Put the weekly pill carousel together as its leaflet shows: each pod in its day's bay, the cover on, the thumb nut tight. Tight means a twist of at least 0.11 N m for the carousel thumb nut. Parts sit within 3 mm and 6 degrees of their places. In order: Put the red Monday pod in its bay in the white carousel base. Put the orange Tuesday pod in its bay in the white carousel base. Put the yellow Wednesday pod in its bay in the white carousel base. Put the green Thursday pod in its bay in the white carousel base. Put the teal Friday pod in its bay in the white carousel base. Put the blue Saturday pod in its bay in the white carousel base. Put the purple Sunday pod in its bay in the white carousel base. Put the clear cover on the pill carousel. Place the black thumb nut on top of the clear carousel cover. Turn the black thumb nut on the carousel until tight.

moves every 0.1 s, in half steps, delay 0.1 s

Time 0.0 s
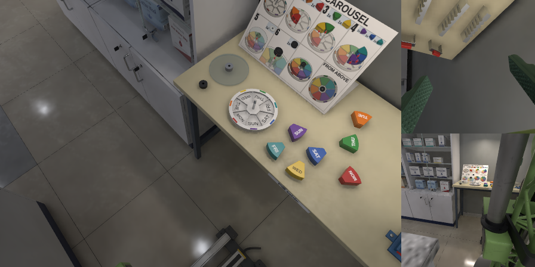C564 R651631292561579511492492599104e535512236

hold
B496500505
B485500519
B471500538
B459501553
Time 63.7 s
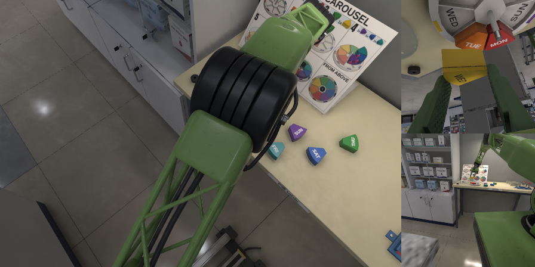C564 R533677378438574475538500407047e516585303

R500502498500502500500
R500502500
hold
R500502500
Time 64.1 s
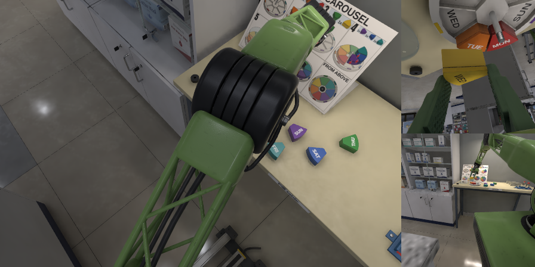C564 R533678378437574475537500407047e517585303

R502514500502500500500
R502526500504500499500
R502538500506500501500
R502544498508500503500
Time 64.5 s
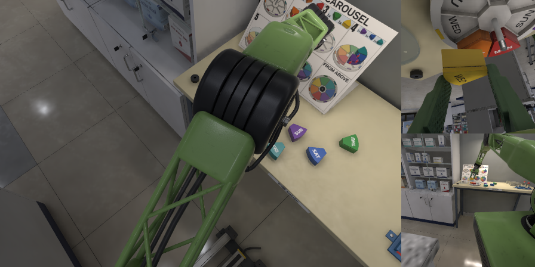C564 R534681378437575477537502407047e517586304

R502544498508500503500
R500536500508500503500
R500528500
R502520500
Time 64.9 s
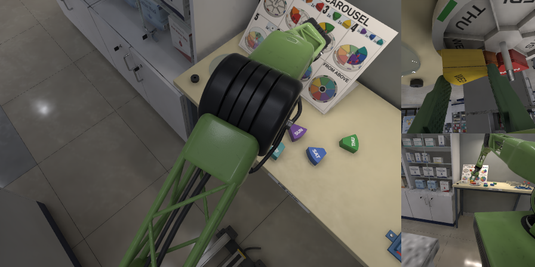C564 R534690378436574481537508407047e519589304

R502510498
R501506496
R501504496
R502504498496500499500
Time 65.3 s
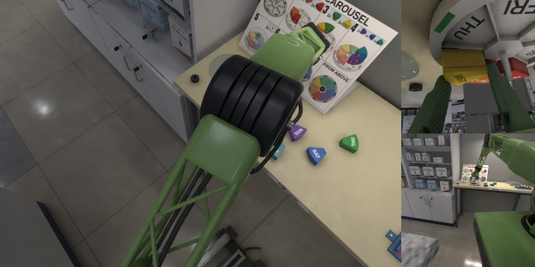C564 R534692377436574481537508407047e520590304

R500506500489500496500
R498510500487500494500
R498508500489500496500
R500502500
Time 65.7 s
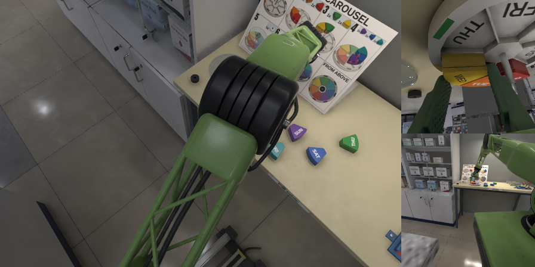C564 R534694377438575476537500407047e519592306

hold
hold
R500500500500500500500
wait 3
R500500500500500500515
R500500500500500500507
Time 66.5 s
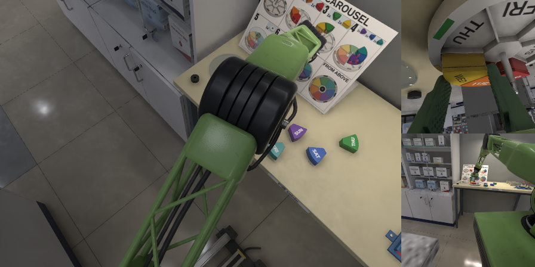C564 R534694377438574475537500407047e519593306

hold
hold
hold
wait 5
R500480498
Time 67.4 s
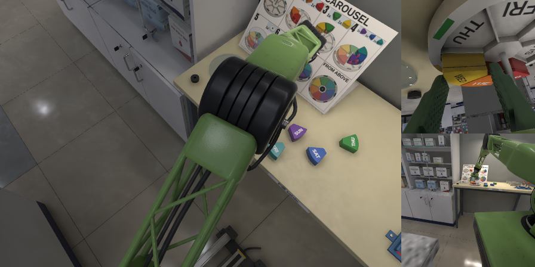C564 R534694377438574475537500407054e519593306

R500456498
R502422500
R508404497502500498500
R536408481511492494500
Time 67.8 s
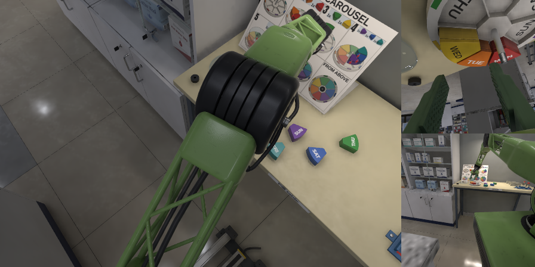C564 R534682377438575475537500407054e518588304

R567428462523484491500
R596470449530478485500
R607498444534472481500
R613516441531468479500
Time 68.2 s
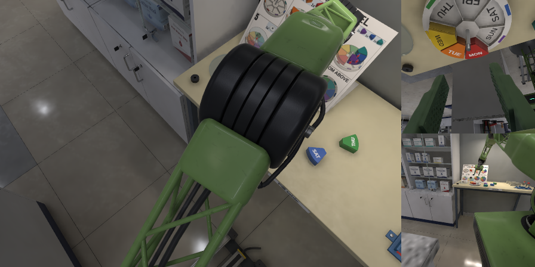C564 R550670369447583482549512413054e520575294

R614520439529464478510
R614522439529462476500
R615522441526460474500
R616522438522458474500
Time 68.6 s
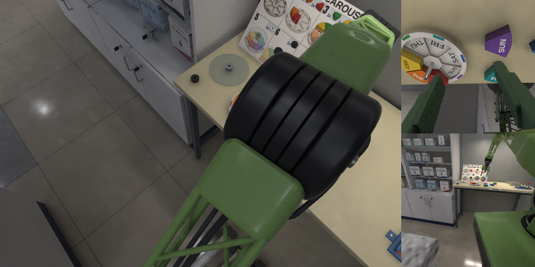C564 R577675354468594491575520437064e529566281

R616524438520456473500
R614524439518456473500
R613522441514456472500
R605536444510456474500
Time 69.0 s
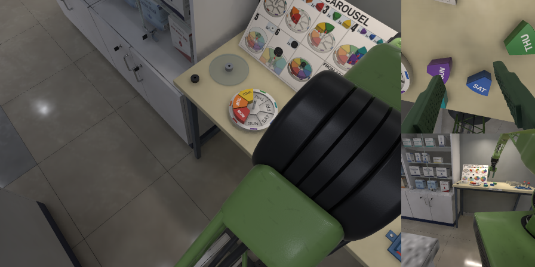C564 R598679343485599496592513462064e534564274

R588546453509462476500
R558550469506476483500
R528542486503488492500
R510526497
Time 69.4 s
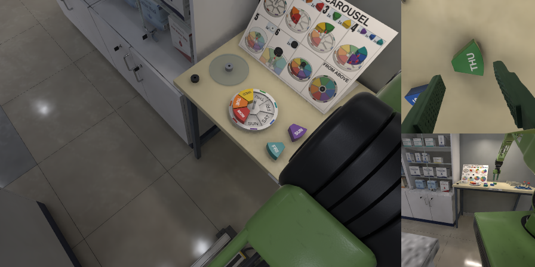C564 R614689334499600500599501486064e541566268

R504510497500498498500
hold
hold
R494518501
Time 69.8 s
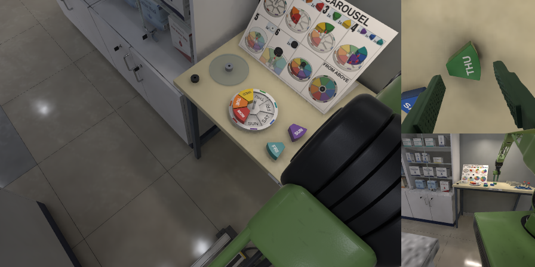C564 R615690334500600500599500487064e542566268

R488534502500502500500
R490542501
R496538501
R500526500
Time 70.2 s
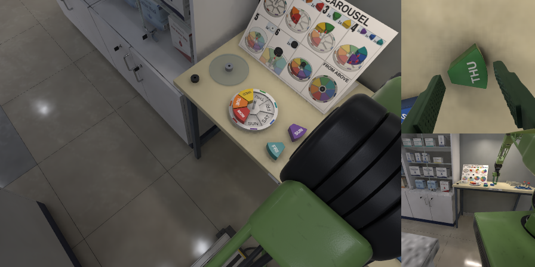C564 R613697334500600500599500486064e542568270

R500514500500500500477
R500504500
hold
hold
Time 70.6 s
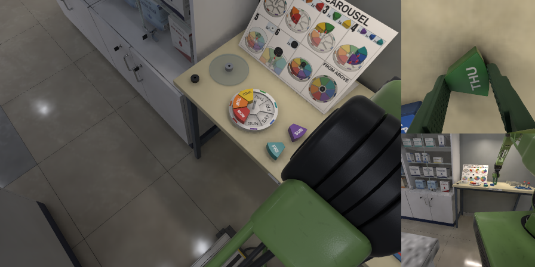C564 R613700334500600500599500486047e543570271

hold
hold
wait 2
R496480503500498500500
R489460508500494500500
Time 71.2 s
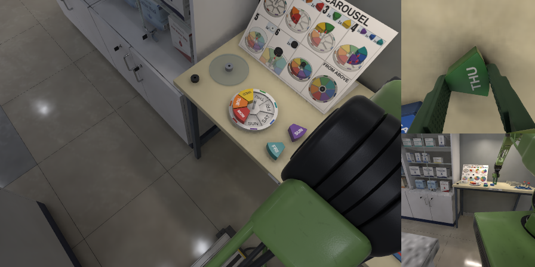C564 R613699334500600500599500486047e543570271

R461444526498480500500
R432446546498466502500
R410456562498454502500
R404466565498450502500
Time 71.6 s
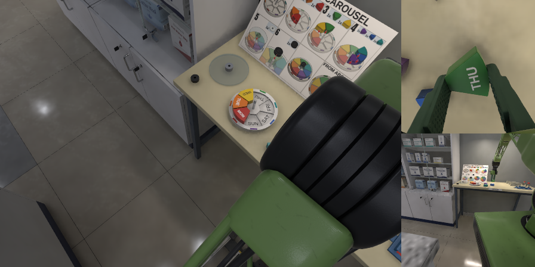C564 R603689341500600499600500504047e536564272

R399476570498448502500
R397478570500446502500
R399476570500446502500
R399474570500448502500
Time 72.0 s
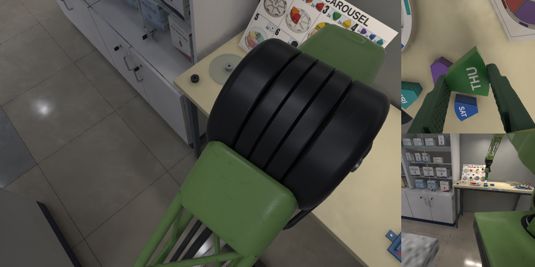C564 R579682358499600498588501547047e519558281

R399478570502448500500
R399480568502448500500
R405486567502450500500
R414498561502454500500
